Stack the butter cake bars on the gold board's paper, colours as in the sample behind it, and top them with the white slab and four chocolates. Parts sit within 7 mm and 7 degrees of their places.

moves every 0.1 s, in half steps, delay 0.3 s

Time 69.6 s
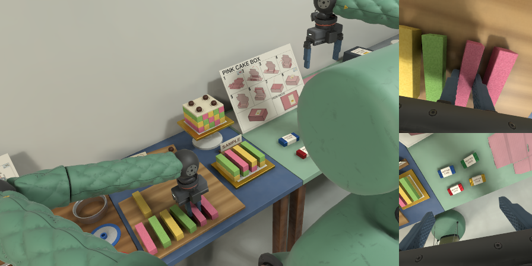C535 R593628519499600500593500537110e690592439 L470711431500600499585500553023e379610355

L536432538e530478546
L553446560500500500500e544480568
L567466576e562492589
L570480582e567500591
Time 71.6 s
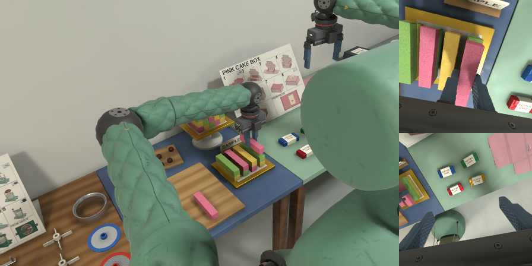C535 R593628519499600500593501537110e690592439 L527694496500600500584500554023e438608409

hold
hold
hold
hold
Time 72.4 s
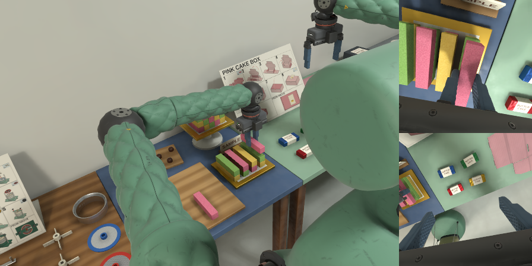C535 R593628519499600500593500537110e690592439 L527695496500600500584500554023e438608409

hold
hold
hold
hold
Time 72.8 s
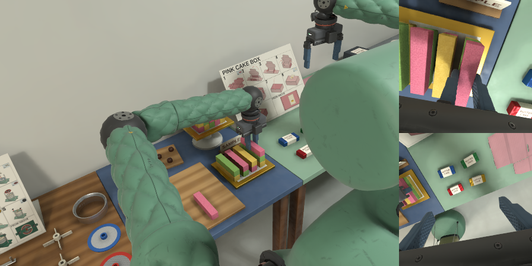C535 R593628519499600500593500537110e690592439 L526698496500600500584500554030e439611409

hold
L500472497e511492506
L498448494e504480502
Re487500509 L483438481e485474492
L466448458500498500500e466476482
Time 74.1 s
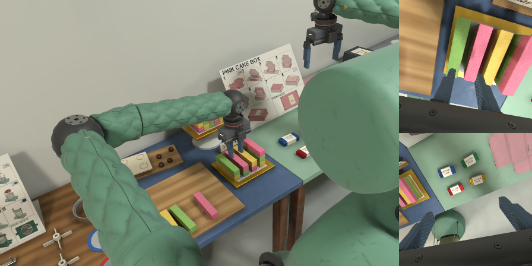C535 R593628519499600500593500537110e690591438 L505690470500600501582500558034e412601393

L430516415500496500500
L427514415
L432514416499496501500e442508434
Re488506511 L430516415e445508431
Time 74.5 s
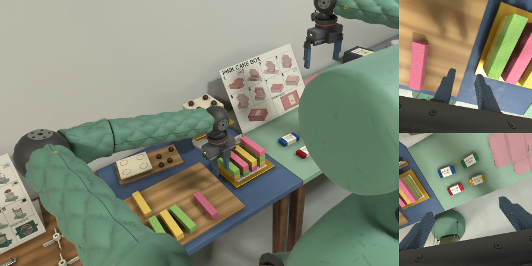C535 R593628519499600500593500537110e690591438 L490694453500600501580499560034e397602378

L430518415497496500500e446510427
L430522415e448518423
L430520418500496500500e451516420
L437520422e458516425
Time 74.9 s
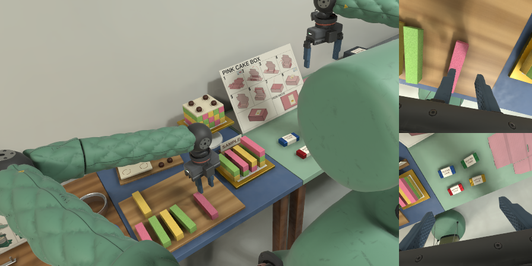C535 R593628519499600500593500537110e690592439 L478697438500600501579500561034e384603362

L451522439e468512443
L466518458
L481510479
hold
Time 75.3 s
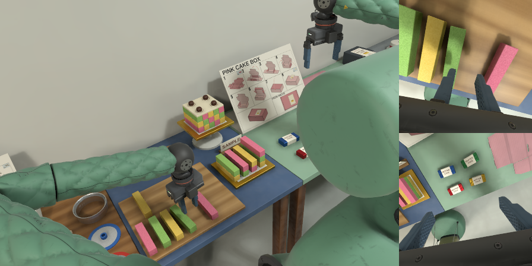C535 R593628519499600500593500537110e690592439 L465702423500600501578499563034e374605346

hold
hold
L500522497499498499500
L500544497
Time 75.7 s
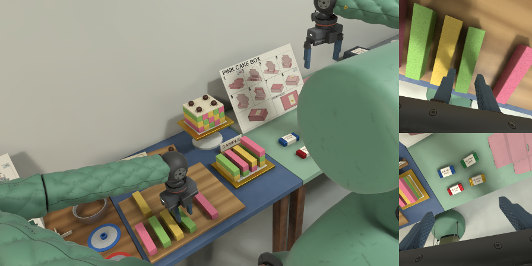C535 R593628519499600500593501537110e690592439 L463703421500600501578500562034e373605343

L500544497
L500524500
hold
hold
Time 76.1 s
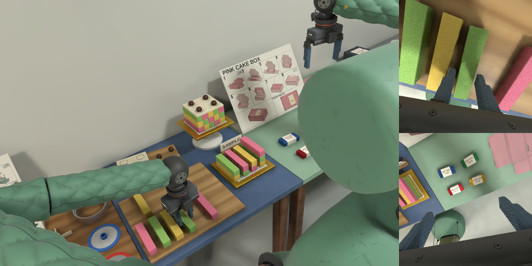C535 R593628519499600500593500537110e690591439 L463710421500600500577500563034e373609344

hold
L499498496500500500489
hold
L499498499
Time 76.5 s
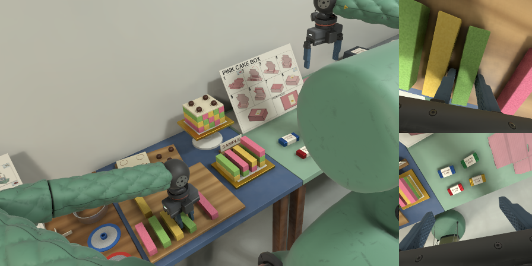C535 R593628519499600500593501537110e690591439 L463711421500600500578500563034e373610344

hold
hold
hold
L500482497
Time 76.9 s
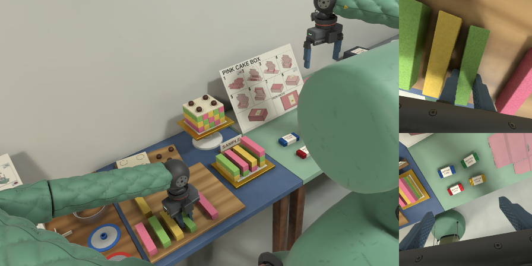C535 R593628519499600500593500537110e690591439 L463711421500600500578500563023e373610344

Re487500509 L501466499e502484506
L508444509e506472513
L521432521e514470528
L538430543500502500500e528472553
L553444560500504500500e543480576
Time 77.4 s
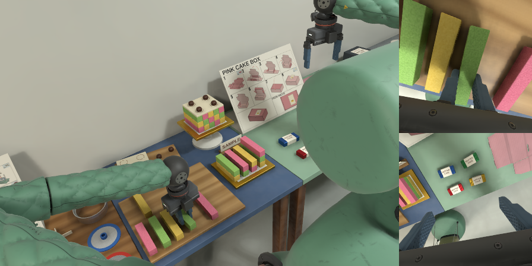C535 R593628519499600500593500537110e690591438 L464706421500600500578500563023e373607344

L565464573500504500500e555492593
L573478580500504500500e559498597
Re488502511 L574486581501504499500e568502598
L573488580501504499500
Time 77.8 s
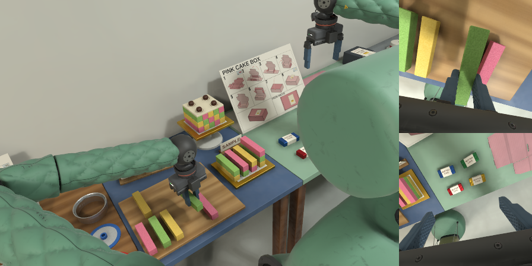C535 R593628519499600500593501537110e690592439 L474695433500600499579500562023e380601357

L574488581503504500500
L571486581501504501500
L574490581500504500500e581510586
L571490581501504499500e584506580
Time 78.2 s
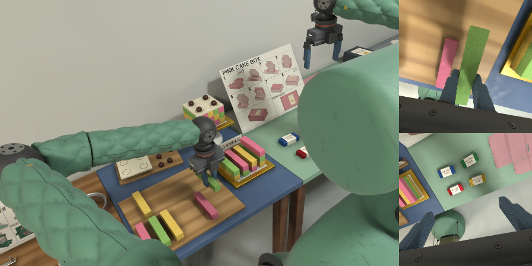C535 R593628519499600500593500537110e690592439 L489692450500600500580500559023e393601375

L574488584503506500500
L573492582
L570490579503504500500
L566496575501504499500e590518562
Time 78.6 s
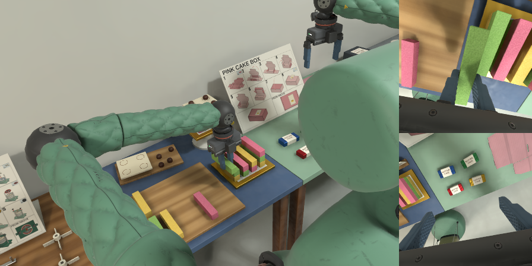C535 R593628519499600500593500537110e690592439 L507691470500600500583500556023e410602391

L554500559e575516549
L537502539
L517500519
L504500504
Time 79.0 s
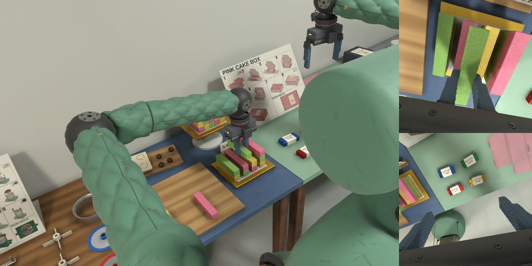C535 R593628519499600500593501537110e690592439 L518690484500600500584500555023e425603402

hold
hold
hold
L499522499
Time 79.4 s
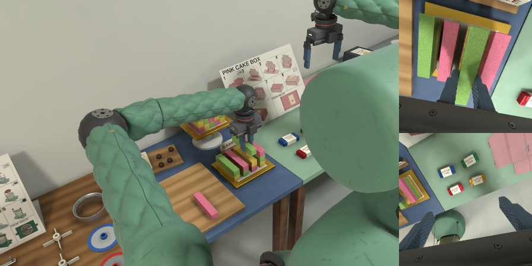C535 R593628519499600500593500537110e690592439 L521691486500600500584500555023e428604404

L499542499501502501500
L497540497
L499516499500500500507
hold
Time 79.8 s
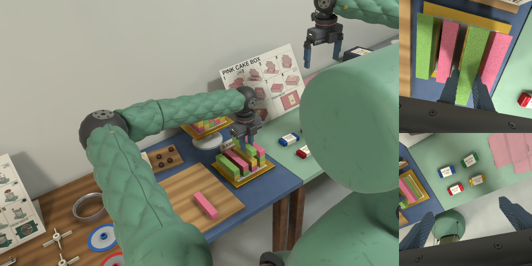C535 R593628519499600500593500537110e690592439 L521696486500600500584500554023e429607404

hold
hold
hold
hold
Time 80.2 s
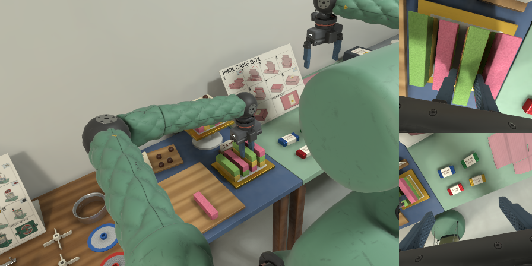C535 R593628519499600500593500537110e690592439 L521698487500600500584500554030e429609404

L499472499
L495448494e505480503
L479436476
L457448455
L435472435
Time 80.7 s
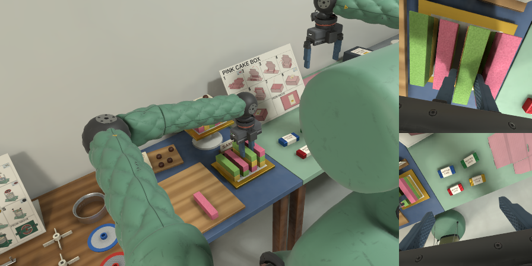C535 R593628519499600500593500537110e690592439 L521695487500600500584500554030e429606404

L420496421500500500504e424500447
L413512417e421506441
L413516414e423504437
L415516415e425510433
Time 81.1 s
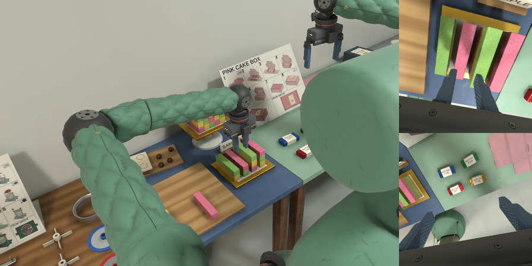C535 R593628519499600500593500537110e690592439 L511687477500600501584500554030e415601395

L416516414e427510429
L415516415e430510426
L416516417e433510424
Re487506512 L413518414e439512418
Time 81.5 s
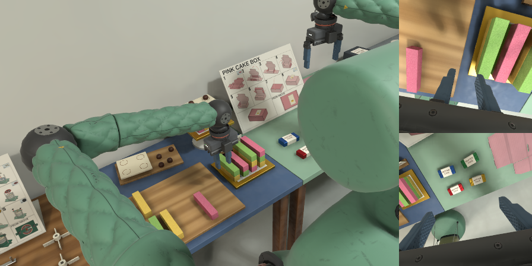C535 R593628519499600500593500537110e690592439 L493691460500600501584500554034e397601379

L415518415e439510415
L413520414e442514410
Re485502510 L413518417e445512410
L417524418e452518409
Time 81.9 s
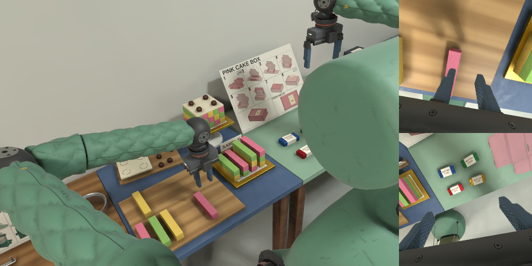C535 R593628519499600500593500537110e690592439 L476695443500600501584500554034e383602361

Re488494511 L420522421e457514409
L436528434e469518431
Re490496509 L455518455
L478516475
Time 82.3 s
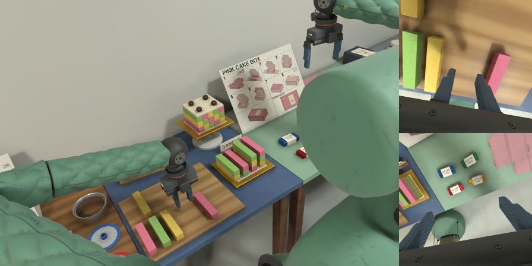C535 R593628519499600500593501537110e690593439 L459699427500600501584500554034e372604340

L492506491
hold
hold
L500524497
